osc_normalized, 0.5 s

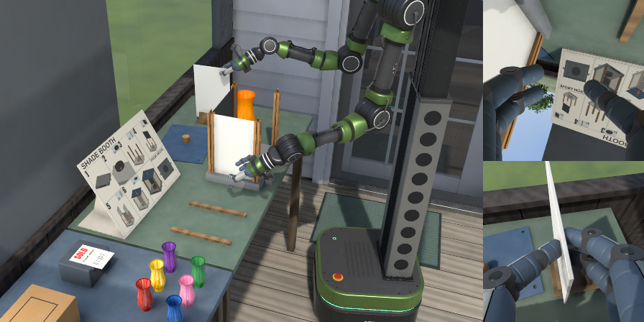R 705 -217 1084, 74 -36 -57, -38 -92 9, 0, tips 0 -8 144, 12 7 146, -12 6 147. L 599 372 969, 66 -51 -56, 48 85 -21, 38, tips 0 28 145, 12 -27 146, -12 -27 147. Base. Camera 470 2083 2123, 5 -84 -54, -100 -7 1

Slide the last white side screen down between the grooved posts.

[0.064, 0.248, 0.537, -0.011, -0.052, -0.004, 1.00, 0.000, 0.000, 0.000, 0.000, 0.000, 0.000, 0.000, 0.000, 0.000, 0.000, 0.000, 0.000, 0.000, 0.000, 0.000, 0.40, 0.000, 0.000, 0.000, 0.000, 0.000, 0.000, 0.000, 0.000, 0.000, 0.000, 0.000, 0.000]
